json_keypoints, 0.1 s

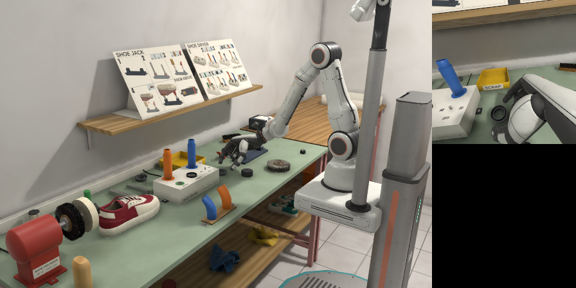R 596 69 54, 21 61 -76, 96 -30 2, 44, tips 21 21 176, 22 112 178, 9 62 105, -14 57 94, -31 55 85. Base. Camera -458 1506 762, 58 -75 -32, -79 -62 0
{"arm": {"points": [571.4, -5.0, 145.8, 565.5, 78.2, 53.7, 626.6, 59.3, 55.0], "thumb": [20.9, 21.4, 176.2], "index": [21.7, 111.5, 178.1], "middle": [9.3, 61.9, 104.9], "ring": [-13.8, 57.2, 93.7], "little": [-30.5, 55.4, 84.6]}, "base": [0.0, 0.0, 0.000]}

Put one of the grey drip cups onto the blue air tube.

{"arm": {"points": [580.1, -1.6, 136.1, 573.9, 81.6, 44.0, 635.3, 62.6, 45.3], "thumb": [20.9, 21.2, 176.2], "middle": [9.3, 61.9, 105.0], "ring": [-13.9, 57.3, 93.7], "little": [-30.3, 55.3, 84.7]}}
